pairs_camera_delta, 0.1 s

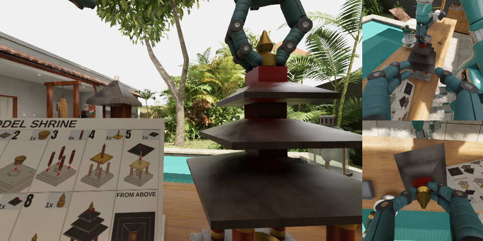R 123 -90 236, 1 100 -1, -100 1 9, 19, tips 0 -18 145, 12 17 146, -12 18 146. L -115 -171 181, 83 53 19, 22 0 -98, 50, tips 0 34 145, 12 -33 147, -12 -33 147. Base. Head -18 0. Camera 1110, 0 -100 0

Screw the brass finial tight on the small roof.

R: position x=+0 y=+0 z=+0 rotation rx=+0.0 ry=+0.1 rz=-0.1 grip=+2 thumb thumb_x=+0 thumb_y=-2 thumb_z=+0 index index_x=+0 index_y=+1 index_z=+0 middle middle_x=+0 middle_y=+1 middle_z=+0 | L: position x=+0 y=+0 z=+0 grip=+1 thumb thumb_x=+0 thumb_y=+0 thumb_z=+0 index index_x=+0 index_y=+0 index_z=+0 middle middle_x=+0 middle_y=+0 middle_z=+0 | base forward=+0 left=+0 turn_left=+0.0
